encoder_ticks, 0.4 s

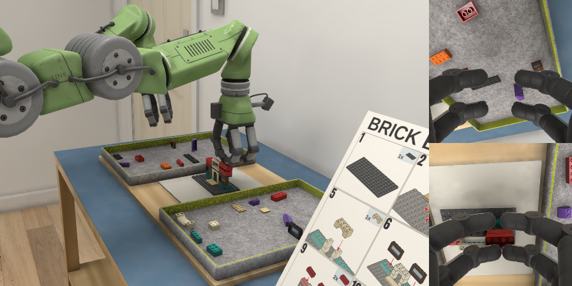R joints -18 17 68 15 43 -123 151, 583 -31 74, 0 0 -100, 0 -100 0, 3, tips 18 -11 131, 18 8 130, -18 9 130, -18 -7 131. L joints 9 -15 67 69 64 -142 -64, 523 230 101, 22 -11 -97, 42 91 -1, 24, tips 19 20 131, 18 -20 130, -18 -20 130, -18 20 130. Torso joints 666. Base. Camera 113 -865 425, 43 85 -31, 89 -45 1
1839,2239,2824,2213,2534,649,3766,3,18,-11,131,18,8,130,-18,9,130,-18,-7,131,2146,1877,2815,2838,2775,432,1316,24,19,20,131,18,-20,130,-18,-20,130,-18,20,130,666,0,0,2048

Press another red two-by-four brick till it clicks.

1840,2226,2789,2229,2508,695,3738,1,18,-6,131,18,4,130,-18,5,130,-18,-5,130,2145,1885,2811,2833,2773,435,1315,24,19,20,131,18,-19,130,-18,-19,130,-18,19,130,666,0,0,2048
